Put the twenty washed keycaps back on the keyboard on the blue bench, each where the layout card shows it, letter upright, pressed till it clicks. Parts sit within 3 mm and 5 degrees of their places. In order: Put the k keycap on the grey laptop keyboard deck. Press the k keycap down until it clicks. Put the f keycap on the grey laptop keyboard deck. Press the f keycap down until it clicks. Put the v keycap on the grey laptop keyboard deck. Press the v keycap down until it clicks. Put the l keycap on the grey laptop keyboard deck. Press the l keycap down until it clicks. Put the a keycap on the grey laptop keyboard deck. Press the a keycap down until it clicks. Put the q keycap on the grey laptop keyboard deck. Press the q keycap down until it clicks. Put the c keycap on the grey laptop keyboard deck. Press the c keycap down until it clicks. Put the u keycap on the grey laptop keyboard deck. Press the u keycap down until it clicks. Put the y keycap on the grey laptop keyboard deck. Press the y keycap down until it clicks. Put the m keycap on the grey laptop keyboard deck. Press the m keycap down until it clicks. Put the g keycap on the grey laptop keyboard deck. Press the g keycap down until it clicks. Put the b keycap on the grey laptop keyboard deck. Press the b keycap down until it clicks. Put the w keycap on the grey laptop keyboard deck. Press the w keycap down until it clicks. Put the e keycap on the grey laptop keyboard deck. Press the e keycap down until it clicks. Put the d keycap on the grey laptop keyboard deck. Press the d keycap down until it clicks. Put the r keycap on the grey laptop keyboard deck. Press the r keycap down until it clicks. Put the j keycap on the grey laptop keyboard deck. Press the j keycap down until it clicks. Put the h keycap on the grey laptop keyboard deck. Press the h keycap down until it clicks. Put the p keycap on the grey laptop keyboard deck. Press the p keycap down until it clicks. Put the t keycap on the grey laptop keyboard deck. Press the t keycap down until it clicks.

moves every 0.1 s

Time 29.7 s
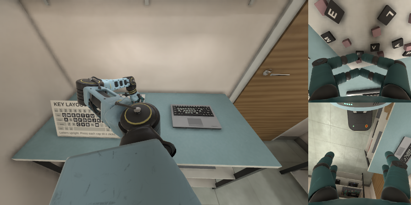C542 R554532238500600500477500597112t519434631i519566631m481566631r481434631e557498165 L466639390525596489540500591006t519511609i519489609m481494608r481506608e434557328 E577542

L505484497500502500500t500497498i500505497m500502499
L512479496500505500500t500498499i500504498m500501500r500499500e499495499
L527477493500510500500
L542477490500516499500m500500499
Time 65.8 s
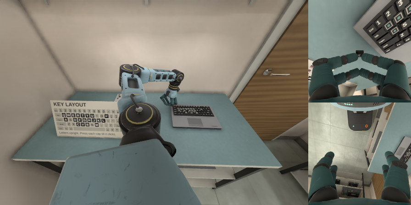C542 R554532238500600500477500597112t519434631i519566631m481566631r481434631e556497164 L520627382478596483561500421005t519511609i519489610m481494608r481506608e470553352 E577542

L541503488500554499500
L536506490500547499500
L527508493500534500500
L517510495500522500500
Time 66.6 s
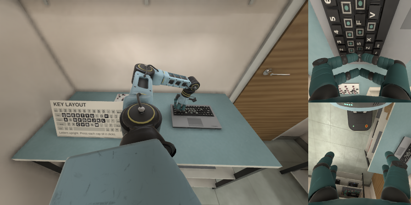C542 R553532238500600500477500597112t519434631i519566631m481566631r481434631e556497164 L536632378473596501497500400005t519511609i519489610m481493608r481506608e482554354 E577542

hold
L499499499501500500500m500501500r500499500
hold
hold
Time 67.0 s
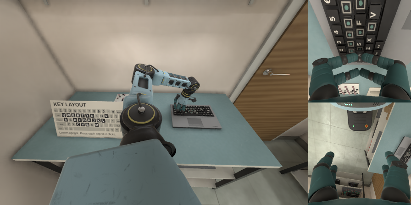C542 R554532238500600500477500597112t519434631i519566631m481566631r481434631e556497164 L536632378473596501497500400006t519511610i519489609m481493608r481507608e482554354 E577542

hold
L499503499t500496498i500506496m500503498r500497498
L499506499t500496497m500504497r500496497
L500507499i500507495
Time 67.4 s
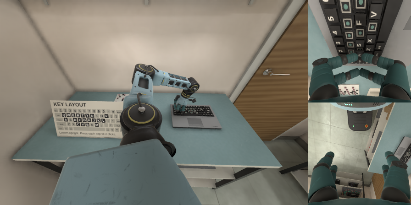C542 R554532238500600500477500597112t519434631i519566631m481566631r481434631e556497164 L535634379473596501497500400005t519511610i519489609m481494608r481506608e482554354 E577542

L500505499t500497497i500505496m500503498r500497498
Lt500499500i500502499m500501500r500499500
L499501499t500501500i500499500m500498500r500502500
Lt500503500i500496500m500496500r500504500
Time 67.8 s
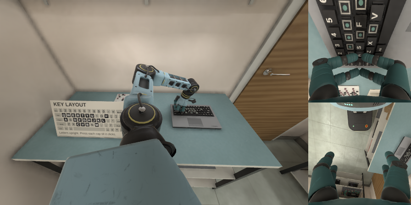C542 R554532238500600500477500597112t519434631i519566631m481566631r481434631e556497164 L536635379473596501497500400006t519511609i519489609m481493608r481507608e483555354 E577542

Lt500505500i500495500m500496500r500504500
Li500497500
Lm500498500r500502500
hold
L499499498t500503502
L499496498
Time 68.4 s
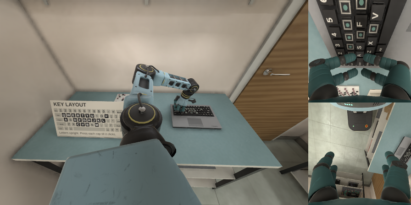C542 R554532238500600500477500597112t519434631i519566631m481566631r481434631e556497164 L536635379473596501497500400013t519514608i519486609m481489608r481511608e483555354 E577542

L499494499t500497501i500505500m500504501r500496501
L498494499t500495500
L497496499t500494499i500505500m500504501r500496501
L497498499t500495499i500505499m500505500r500495500
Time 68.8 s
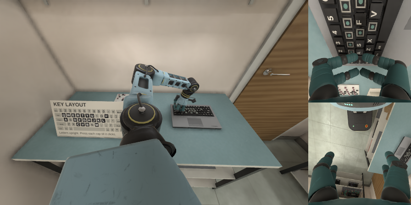C542 R554532238500600500477500597112t519434631i519566631m481566631r481434631e556497164 L535634378473596501497500400007t519512609i519489609m481492609r481508609e482554354 E577542

L498500499t500495500i500505500m500504500
Lt500495500i500505500r500497500
L499501499t500499500i500501500m500501499r500498499
L499502499t500498498i500504497m500506496r500494496
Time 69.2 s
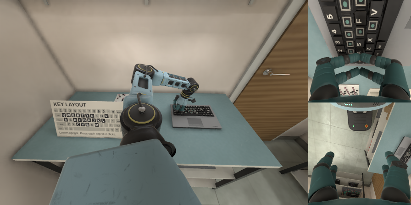C542 R554532238500600500477500597112t519434631i519566631m481566631r481434631e556497164 L535634378473596501497500400000t519507610i519493610m481494610r481506610e482554354 E577542

L499504499t500499498i500503497m500505497r500495497
L499507499i500503498
L499508499
L499508499t500496498i500506496m500508494r500492494
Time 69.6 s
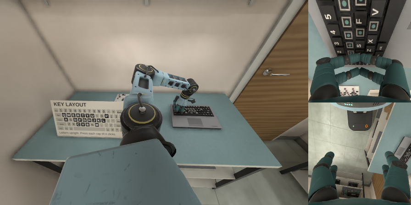C542 R554532238500600500477500597112t519434631i519566631m481566631r481434631e556497165 L535635379473596501497501400000t519507608i519494608m481494610r481506610e482555354 E577542

Lt500494497i500510494m500512491r500488491
Lt500493496i500511493m500513489r500487489
L500505500t500494497i500510494
hold
L500503500
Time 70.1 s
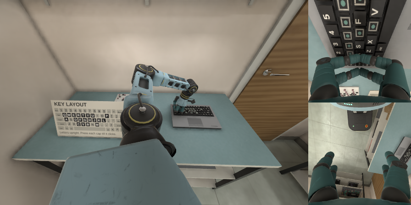C542 R554532239500600500477500597112t519434631i519566631m481566631r481434631e557498165 L535636379474597501497501400000t519506606i519495606m481495609r481505609e483555354 E577542

L500495500
L499486500m500512490r500488490
L494479499500497502500t500497499i500505497m500508493r500493493
L486476498500492501500t500503500i500497499m500498497r500502497
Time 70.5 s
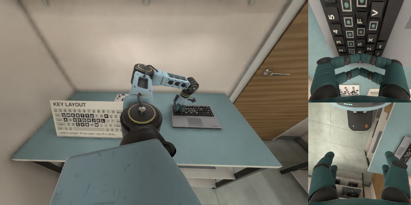C542 R554532238500600499477500597112t519434631i519566631m481566631r481434631e556497164 L534632378473596501497500400000t519506608i519495608m481495609r481505609e481554353 E577542

L471480497500482501500t500508501i500491501m500492499r500508499
L458485497500471500500m500492500r500508500e463498492
L443492497499460500500t500505501e453501488
L434497497499453500500i500497501e446503482
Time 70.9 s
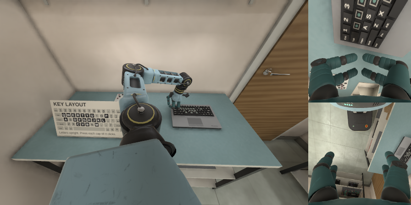C542 R553532238500600500477500597112t519434631i519566631m481566631r481434631e556497165 L522626378474596493527501404010t519513609i519487609m481488609r481512609e468553351 E577542

L429499497499449500500e443502477
L428500497499447501500m500499500e446501473
L429500498499447501500e449502469
L430499499499447501500e454502467
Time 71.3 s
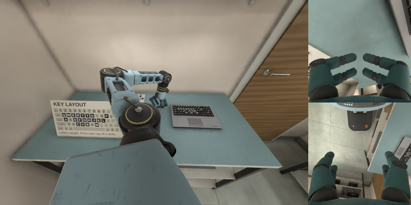C542 R554532238500600500477500597112t519434631i519566631m481566631r481434631e556497164 L501627377482596480574500432011t519514609i519486609m481486609r481514609e449554342 E577542

L431499501500448501500e458503465
L431500502500448500500
L432500503500448500500
L432499505500448500500e473502467
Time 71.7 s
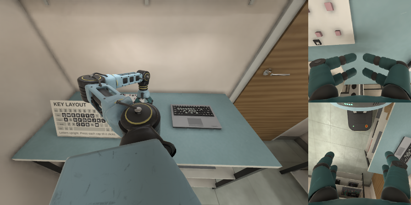C542 R554532238500600500477500597112t519434631i519566631m481566631r481434631e557498164 L474627377500596473600499499011t519514609i519486609m481486609r481514609e435555329 E577542

L432499507499448501500e479503471
L431500508500448501500e483504474
L431501509500448501500e487505479
L431502510500449500500e491506484
